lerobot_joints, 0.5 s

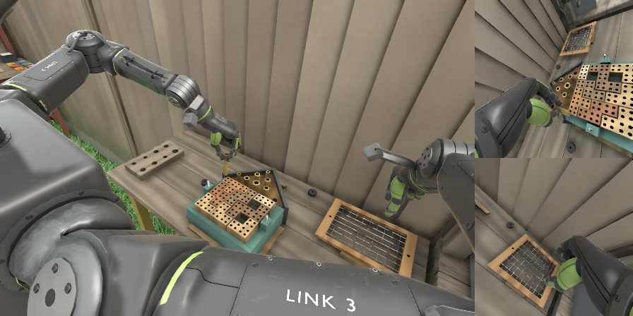R joints -48 114 36 87 105 -41 3, 541 -437 189, -1 0 -100, 99 16 -1, 24, tips 15 20 124, 15 74 126, 6 44 74, -10 40 66, -22 39 59. L joints 107 27 -107 111 73 -49 49, 454 -15 181, -1 0 -100, -72 70 1, 4, tips 15 -36 124, 24 -53 125, 6 -58 125, -10 -43 56, -22 -41 51. Torso joints 447. Base. Camera 35 -377 593, 63 48 -60, 61 -79 1
{"right_j1.pos": -47.9, "right_j2.pos": 113.8, "right_j3.pos": 36.2, "right_j4.pos": 87.3, "right_j5.pos": 104.5, "right_j6.pos": -40.5, "right_j7.pos": 3.3, "right_grip.pos": 25, "right_thumb_x.pos": 15.4, "right_thumb_y.pos": 19.6, "right_thumb_z.pos": 124.2, "right_index_x.pos": 15.0, "right_index_y.pos": 73.8, "right_index_z.pos": 125.7, "right_middle_x.pos": 6.4, "right_middle_y.pos": 43.6, "right_middle_z.pos": 74.1, "right_ring_x.pos": -10.2, "right_ring_y.pos": 40.1, "right_ring_z.pos": 66.2, "right_little_x.pos": -21.8, "right_little_y.pos": 39.3, "right_little_z.pos": 59.3, "left_j1.pos": 106.6, "left_j2.pos": 27.4, "left_j3.pos": -107.0, "left_j4.pos": 111.0, "left_j5.pos": 73.3, "left_j6.pos": -48.5, "left_j7.pos": 49.2, "left_grip.pos": 5, "left_thumb_x.pos": 15.3, "left_thumb_y.pos": -35.9, "left_thumb_z.pos": 123.8, "left_index_x.pos": 24.0, "left_index_y.pos": -53.0, "left_index_z.pos": 125.2, "left_middle_x.pos": 5.8, "left_middle_y.pos": -57.6, "left_middle_z.pos": 125.0, "left_ring_x.pos": -10.4, "left_ring_y.pos": -43.2, "left_ring_z.pos": 55.7, "left_little_x.pos": -21.9, "left_little_y.pos": -41.4, "left_little_z.pos": 50.9, "t1.pos": 447.0, "forward.pos": 0.0, "left.pos": 0.0, "turn_left.pos": 0.0}

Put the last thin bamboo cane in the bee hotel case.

{"right_j1.pos": -47.6, "right_j2.pos": 113.8, "right_j3.pos": 36.2, "right_j4.pos": 87.5, "right_j5.pos": 104.4, "right_j6.pos": -40.6, "right_j7.pos": 3.5, "right_grip.pos": 25, "right_thumb_x.pos": 15.5, "right_thumb_y.pos": 19.3, "right_thumb_z.pos": 124.2, "right_index_x.pos": 14.7, "right_index_y.pos": 74.3, "right_index_z.pos": 125.6, "right_middle_x.pos": 6.4, "right_middle_y.pos": 43.7, "right_middle_z.pos": 74.3, "right_ring_x.pos": -10.3, "right_ring_y.pos": 40.1, "right_ring_z.pos": 65.6, "right_little_x.pos": -21.0, "right_little_y.pos": 39.4, "right_little_z.pos": 58.7, "left_j1.pos": 103.2, "left_j2.pos": 3.0, "left_j3.pos": -103.9, "left_j4.pos": 85.0, "left_j5.pos": 77.9, "left_j6.pos": -49.5, "left_j7.pos": 47.1, "left_grip.pos": 0, "left_thumb_x.pos": 16.1, "left_thumb_y.pos": -46.1, "left_thumb_z.pos": 120.5, "left_index_x.pos": 23.0, "left_index_y.pos": -49.5, "left_index_z.pos": 123.9, "left_middle_x.pos": 6.4, "left_middle_y.pos": -51.9, "left_middle_z.pos": 123.1, "left_ring_x.pos": -10.6, "left_ring_y.pos": -43.5, "left_ring_z.pos": 55.5, "left_little_x.pos": -21.4, "left_little_y.pos": -41.4, "left_little_z.pos": 50.9, "t1.pos": 446.8, "forward.pos": 0.0, "left.pos": 0.0, "turn_left.pos": 0.0}
